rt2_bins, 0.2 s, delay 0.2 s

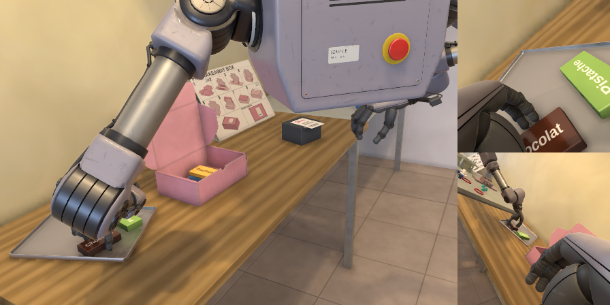R 290 -240 982, 6 34 -94, 16 93 34, 34, tips 15 22 125, 23 71 126, 5 71 125, -13 72 122, -33 72 109. L 296 502 800, 0 0 -100, -79 -62 0, 69, tips 15 -4 124, 24 -88 125, 5 -88 125, -11 -40 66, -27 -38 60. Base. Camera -679 341 1387, 91 -18 -37, -22 -97 -6

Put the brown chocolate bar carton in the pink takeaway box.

0 128 128 128 128 128 128 163 128 128 128 128 128 128 128 128 128 128 128 128 128 128 128 128 128 128 128 128 128 114 128 126 128 128 130 128 128 131 128 128 128 128 128 128 128 128 128 128
